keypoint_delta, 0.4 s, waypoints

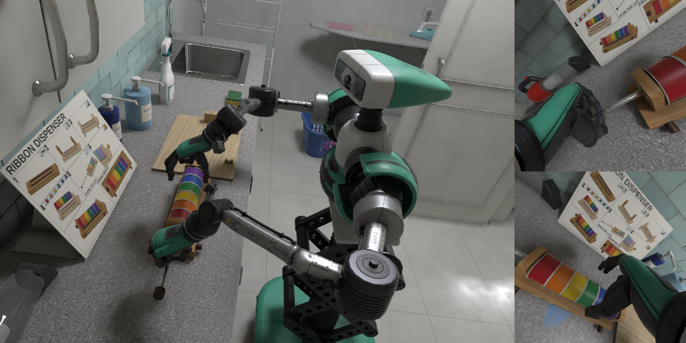R -110 673 857, 0 100 0, -100 0 5, 81, tips 15 -1 124, 24 95 126, 6 95 125, -10 40 66, -21 39 59. L -122 747 614, -1 100 1, 100 1 2, 0, tips 17 -35 106, 19 -54 108, 6 -45 63, -10 -43 56, -22 -41 51. Base. Camera 1725, 8 59 80, 99 -13 0

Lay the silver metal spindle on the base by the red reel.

R500500500504500500495500500t500500500i500500500m500500500r500500500l500500500 L501502528501500502501500502t501492496i501506497m500500500r500500500l501501501 B500500500
